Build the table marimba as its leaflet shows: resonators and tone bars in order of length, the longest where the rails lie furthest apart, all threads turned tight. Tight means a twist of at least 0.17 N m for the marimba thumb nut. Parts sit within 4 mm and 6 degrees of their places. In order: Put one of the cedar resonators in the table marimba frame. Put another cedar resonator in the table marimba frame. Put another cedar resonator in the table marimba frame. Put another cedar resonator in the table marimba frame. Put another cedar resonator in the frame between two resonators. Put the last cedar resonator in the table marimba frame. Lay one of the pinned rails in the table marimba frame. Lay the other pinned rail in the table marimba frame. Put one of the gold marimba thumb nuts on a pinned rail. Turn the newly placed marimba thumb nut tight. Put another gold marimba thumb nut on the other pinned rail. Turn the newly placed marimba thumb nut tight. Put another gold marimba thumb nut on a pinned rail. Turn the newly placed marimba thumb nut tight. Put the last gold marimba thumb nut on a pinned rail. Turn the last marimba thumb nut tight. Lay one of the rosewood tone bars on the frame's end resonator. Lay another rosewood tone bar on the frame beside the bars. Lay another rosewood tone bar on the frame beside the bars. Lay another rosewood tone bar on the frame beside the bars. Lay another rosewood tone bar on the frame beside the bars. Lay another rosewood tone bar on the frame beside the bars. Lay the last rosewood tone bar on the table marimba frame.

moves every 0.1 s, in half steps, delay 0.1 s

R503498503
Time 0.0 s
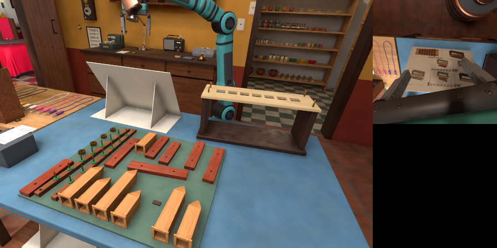C527 R442519524500600500600500498110

R501498503 B502497500
B506488500
R500498500 B512475500
B517462500
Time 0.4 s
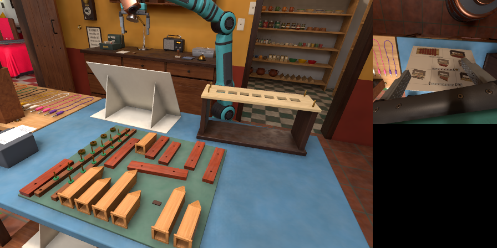C527 R440519523500600500600500498110

B522452500
B526445501
B528442501
B528441500
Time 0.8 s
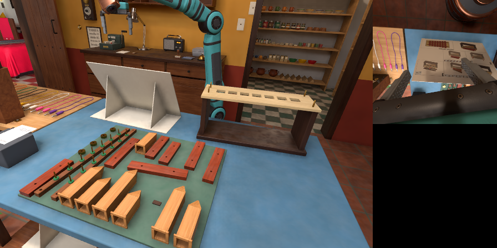C527 R419519514500600500600500498110

B527443500
B524448500
B520456500
B515467500
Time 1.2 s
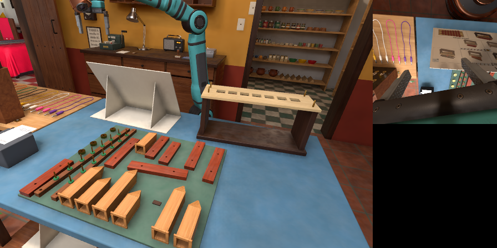C527 R396519503500600500600500498110

B510480500
hold
hold
hold
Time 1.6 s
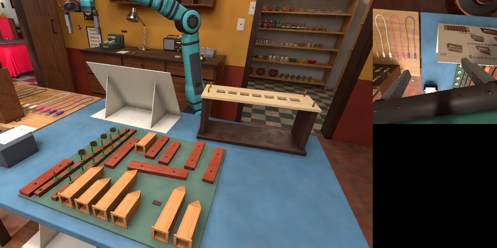C527 R389519500500600500600500498110

hold
hold
hold
hold
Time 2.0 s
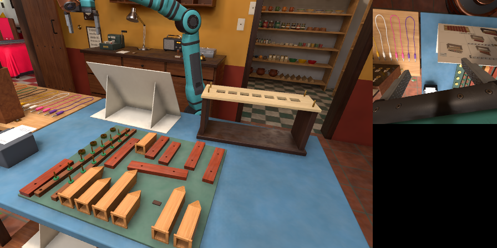C527 R389519500500600500600500498110

R513488484
R524484462500502500500
R538498431500504500500
R549520408500506500460
R557542394500506500460
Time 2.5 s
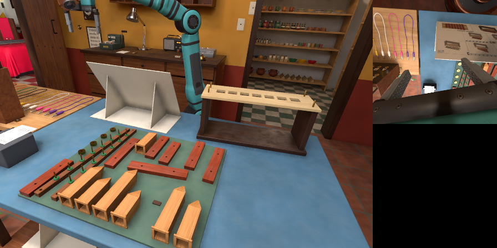C527 R392518495500600500600500497110

R561554389500506500460
R561560389498506499460
R560562391498508499470
R559562390497508501500
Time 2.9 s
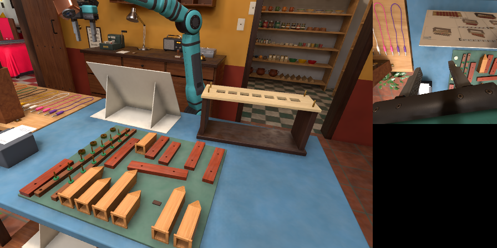C527 R401526477500600501600500494047

R557562387497508501500
R557562387
R557562387498506499500
R557562387498506499500
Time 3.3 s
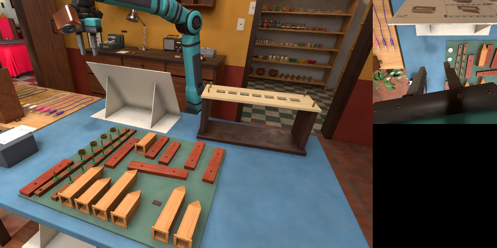C527 R410536459500600501599500490039

R557562387498506499500
R557560387498506499500
R559560388500506500500
R559562388500508500500
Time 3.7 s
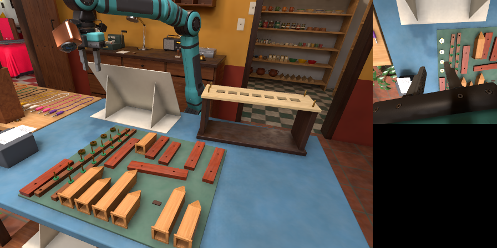C527 R418547440500600501599500486039

R561562389
R560562391498506499500
R560560391498506499500
R562562391498508499500
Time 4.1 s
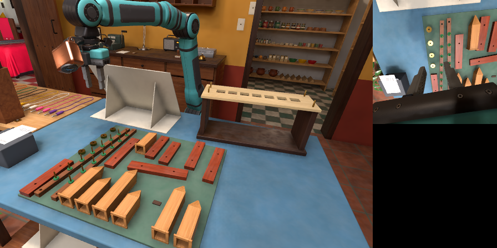C527 R428557422500600501598500483039

R562562391497508501500
R564562392
R564562392498506499500
R564562392498506499500
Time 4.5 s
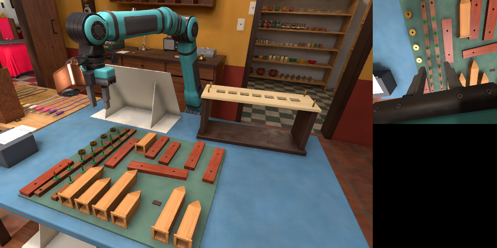C527 R437568404500600501598500479039

R565564390498506499500
R562562391500506500500
R562562391500506500500
R560562391500508500500
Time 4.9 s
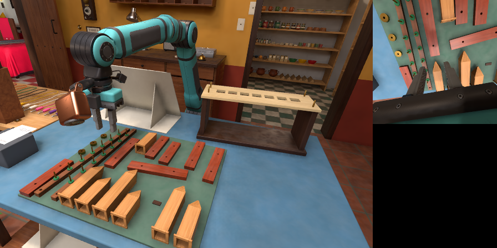C527 R447579386500600500597500475039

R560564391
R560566391498506499500
R558568396498506499500
R546570415
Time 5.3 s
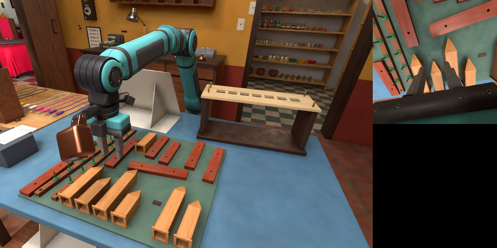C527 R457589368500600501596500472039

R535564439498504499500
R520544467
R510522487
hold
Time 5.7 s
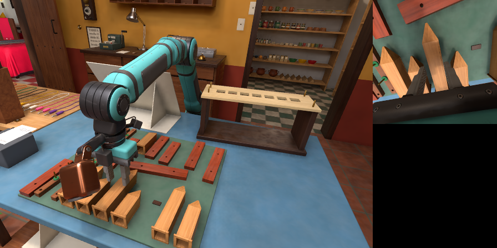C527 R463600355500600501595500469039

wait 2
R502498501
hold
R504496501
hold
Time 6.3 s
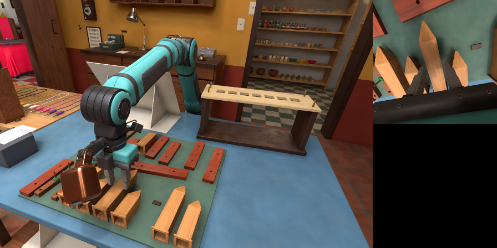C527 R463601355501600500595500469039

R503494503
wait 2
R499504502
R497514501499500502500
R497526501
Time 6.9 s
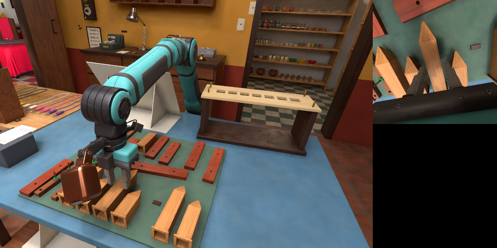C527 R463601355501600500595500469039

R499532502
R501528503
R501520503
R501512503
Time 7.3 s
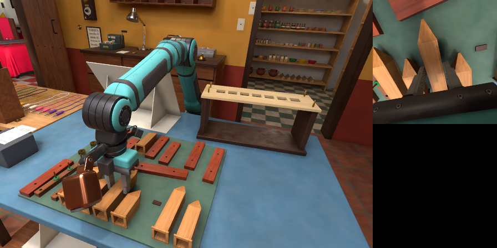C527 R463606355500600500595500469039

R502506501
hold
hold
R501496503500500500494
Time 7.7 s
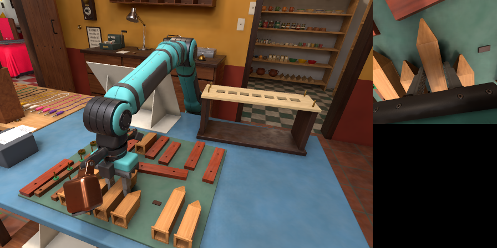C527 R463608355500600500595500469039

R501496503
R501496503500500500494
hold
hold
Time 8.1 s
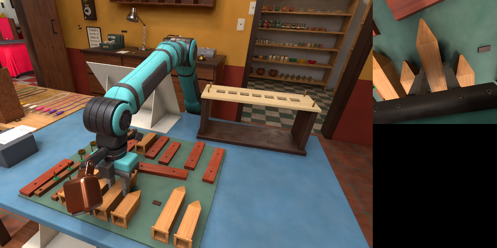C527 R463608355500600500595500469033

R502496501500500500494
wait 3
R501470503
R505438504
R517402511
R537384521
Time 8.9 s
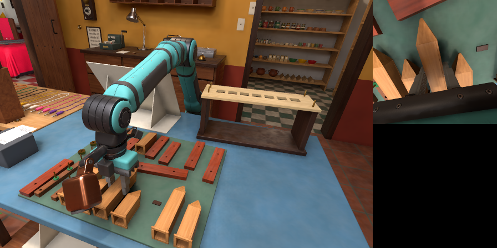C527 R463605355500600500595500469033

R564388538500498500500
R589404552
R608420564500498500500
R617430570
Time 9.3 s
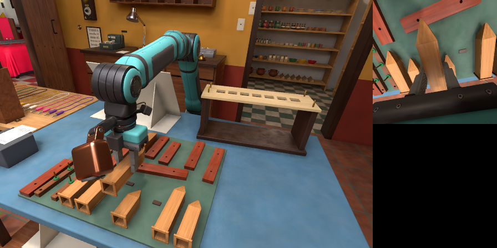C527 R471588360500600500595500470033

R620436571500498500500
R622440572500498500500
R623442570
R625442571500498500500
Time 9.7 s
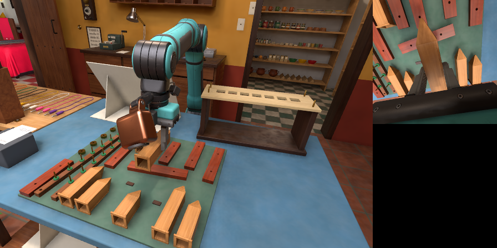C527 R490578370499600500596500471033

R625444571500498500500
R625448571
R625452569500498500500
R627454570498498499500
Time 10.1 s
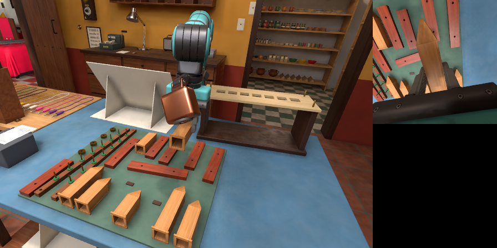C527 R510569381499600500596501472033

R627456571
R628458574498496499500
R625462575
R627464576
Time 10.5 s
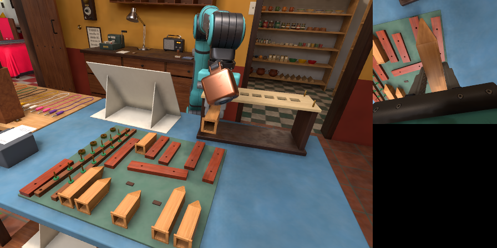C527 R531562392499600499596501473033

R626468578
R626470578500498500500
R626474580
R626476580
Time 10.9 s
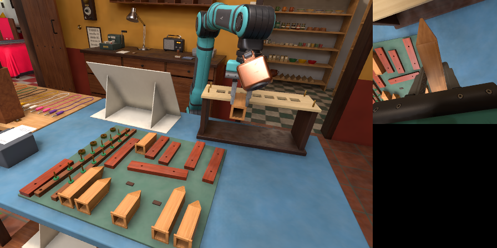C527 R551557404498600498597501474033

R625480581501498498500
R625482581499496497500
R625486581
R627486580
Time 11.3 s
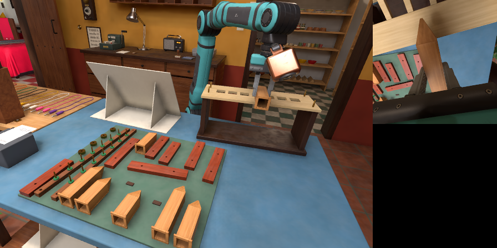C527 R572554417498600498597501475033

R627490580501498498500
R628494578501498498500
R628498578
R624502577499498497500
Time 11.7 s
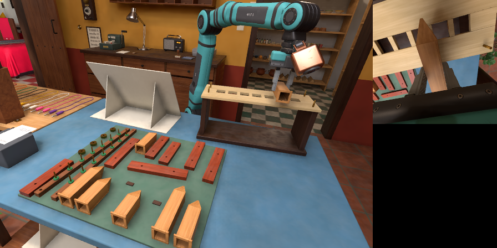C527 R593553429498600497597501477033

R607516566
R581528551501498498500
R548526530
hold
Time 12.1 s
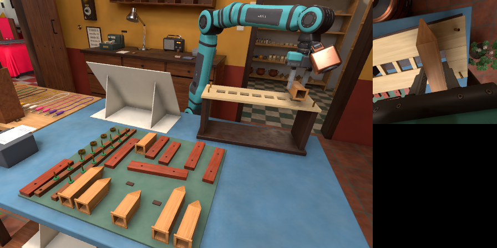C527 R611555440499600497597501478033

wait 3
R499498502
hold
R497498503
hold
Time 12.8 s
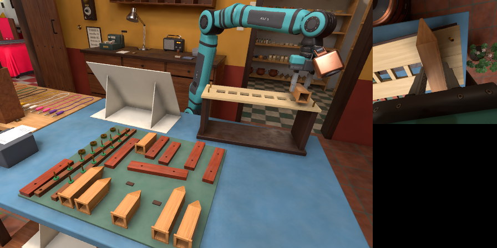C527 R614557442499600497598500478033

hold
R494504504
R492512503
R492516503
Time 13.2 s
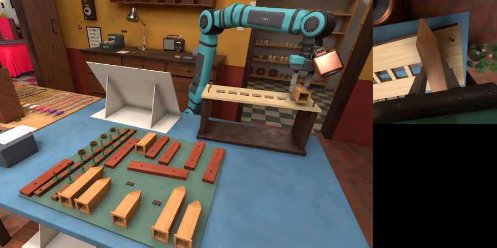C527 R614557442499600497598500478033

R493516502
R497510503
R497506501
hold
